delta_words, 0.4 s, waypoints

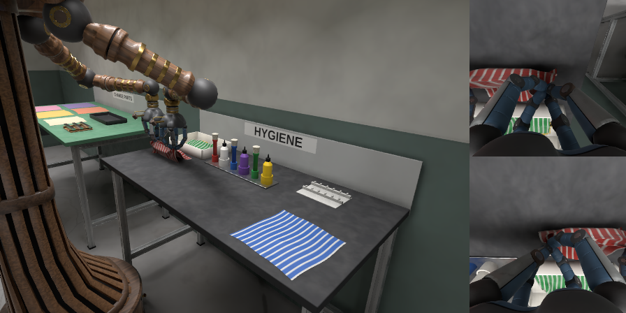R -298 446 1396, 0 100 0, -1 0 100, 0, tips 0 8 175, 13 -1 169, 0 21 173, -13 3 175. L -430 446 1534, 1 100 0, -100 1 -2, 0, tips 0 1 176, 15 -1 171, 5 -13 168, -6 -9 182. Base. Camera 529, 1 33 94, 100 -2 0

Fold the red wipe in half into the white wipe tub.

R left 37 down 21 near 35 tipaway 0t500523482i482501487m500471480r535497473 L left 36 down 21 near 35 tipaway 0t500475480i475501482m496515490r552509458
